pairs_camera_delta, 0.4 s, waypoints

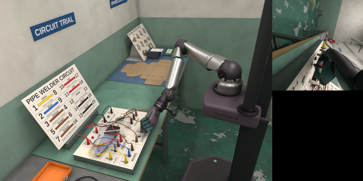R 22 203 1149, -78 54 30, 1 50 -87, 0, tips 17 35 106, 19 56 108, 7 45 63, -10 43 56, -22 41 51. Base. Camera 1591, -7 -86 -50

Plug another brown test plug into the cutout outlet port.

position x=+1 y=+6 z=+2 rotation rx=+0.4 ry=+7.0 rz=-12.1 grip=-1 thumb thumb_x=+2 thumb_y=+8 thumb_z=-4 index index_x=+2 index_y=-9 index_z=-5 middle middle_x=+0 middle_y=+0 middle_z=+1 ring ring_x=+0 ring_y=+0 ring_z=+0 little little_x=+0 little_y=+0 little_z=+0 | base forward=+0 left=+0 turn_left=+0.0
